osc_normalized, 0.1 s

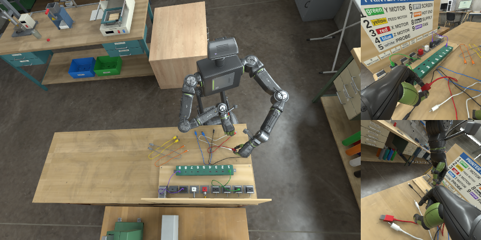R 401 -39 103, 23 2 -97, 97 8 23, 13, tips 15 27 124, 16 67 126, 6 43 73, -10 40 66, -21 38 58. L 547 -61 139, -37 -35 -86, -73 68 4, 2, tips 21 -35 124, 19 -59 126, 7 -45 63, -10 -43 56, -22 -42 51. Base. Camera 886 -349 1492, -46 -1 -89, 26 96 -15

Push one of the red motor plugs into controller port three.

[0.064, -0.047, 0.059, 0.018, -0.089, 0.065, 0.74, 0.000, 0.000, 0.000, 0.000, 0.000, 0.000, 0.000, 0.000, 0.000, 0.000, 0.000, 0.000, 0.000, 0.000, 0.000, 0.003, -0.013, 0.001, -0.048, 0.052, -0.057, 1.00, 0.000, 0.000, 0.000, 0.000, 0.000, 0.000, 0.000, 0.000, 0.000, 0.000, 0.000, 0.000, 0.000, 0.000, 0.000, 0.000, 0.000, 0.000]
